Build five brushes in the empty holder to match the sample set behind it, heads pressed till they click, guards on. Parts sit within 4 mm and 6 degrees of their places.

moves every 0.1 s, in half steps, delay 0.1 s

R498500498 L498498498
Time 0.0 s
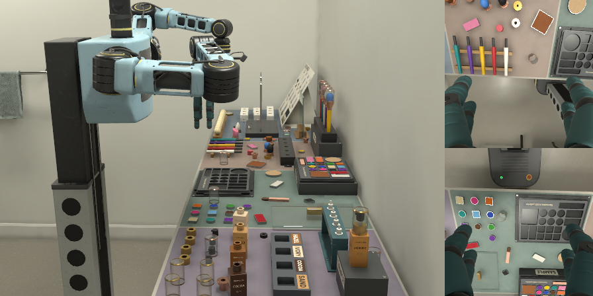C516 R481588649500600500503500600112t519434631i519566631m481566631r481434631e494547575 L496580746500600500497500400112t519566631i519434631m481434631r481566631e422514763

L498500502
L504504512498498500500e506512506
L513516534494494500500e508530514
L522532557490490502500e517558523
L527558581486486506500e529582529
L527588595484486513500e541598529
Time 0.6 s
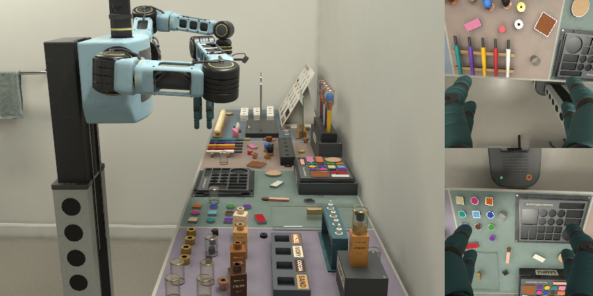C516 R481588648500600500503500600112t519434631i519566631m481566631r481434631e494547575 L498582751500600496500496400112t519566631i519434631m481434631r481566631e423518765

L523620597483490521500e561612524
L515646586485494531500e580618513
L506662568491500538500e596622501
L500664550498508546500e609610482
L495646536504516548500e615598466
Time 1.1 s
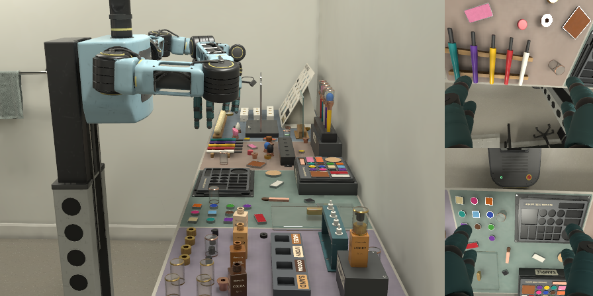C516 R481588649500600500503500600112t519434631i519566631m481566631r481434631e493547574 L502611771480596482509484402112t519566631i519434631m481434631r481566631e441547769

L497612528512522550500e621572452
L499578522518524547500e616554444
L505544522521524541500e606536443
L511514520521520533500e586522445
L511496518519516523500e567512456
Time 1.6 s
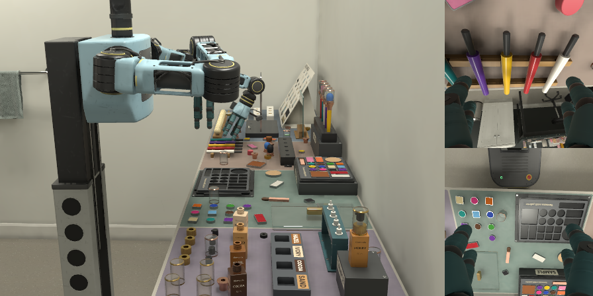C516 R481588649500600500503500600112t519434631i519566631m481566631r481434631e493547575 L502632778446584495499493400112t519566631i519434631m481434631r481566631e464558758

L508490512515512516500
hold
hold
hold
hold
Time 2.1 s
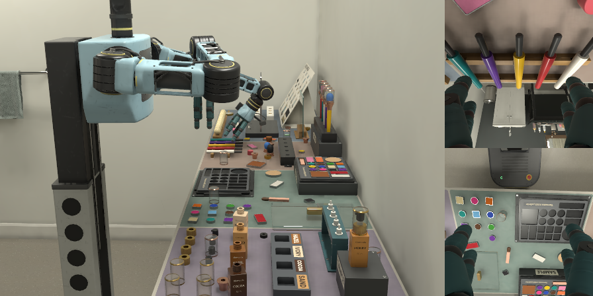C516 R481588649500600500503500600112t519434631i519566631m481566631r481434631e493547575 L503631780438579504493500400112t519566631i519434631m481434631r481566631e469559754

hold
hold
L496496496
L496494496
hold
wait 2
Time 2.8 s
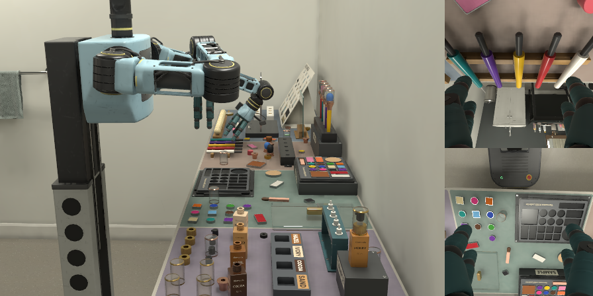C516 R481588649500600500503500600112t519434631i519566631m481566631r481434631e493547575 L503631780439579505493500400112t519566631i519434631m481434631r481566631e469559755

R503506462500508500500t500502500i500498500m500498500r500502500e495484458 L496498496t500498500i500503500m500503500r500498500
R510514426500514502500t500512500i500488500m500488500r500512500e485480418 Lt500488500i500512500m500512500r500488500
R518520391498522504500 Lt500488500i500512500m500512500r500488500e502502498
R522524373496526506500t500511500i500489500m500489500r500511500 L496496496t500489500i500511500m500511500r500489500
R526526367494528508500t500511499i500490499m500490499r500510499 Lt500489500i500511500m500511500r500489500
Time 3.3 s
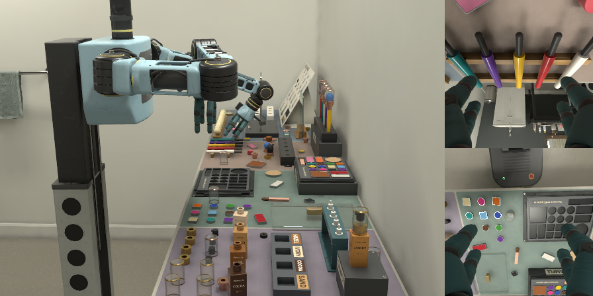C516 R483590639499600500510500600098t519443632i519557632m481557632r481443632e491545563 L503631780439579504493500400098t519557631i519442631m481442631r481558632e468559756

R528528365494528510500t500511500i500489500m500489500r500511500 Lt500489500i500511500m500511500r500489500
R530528365494528510500t500511500i500489500m500489500r500511500 Lt500489500i500511500m500511500r500489500
R530528365494528510500t500512500i500488500m500488500r500512500 Lt500489500i500511500m500511500r500489500
R526528363494528508500t500512500i500489500m500489500r500511500 Lt500489500i500511500m500511500r500489500
R523528361496526506500t500512500i500489500m500489500r500511500 Lt500489500i500511500m500511500r500489500
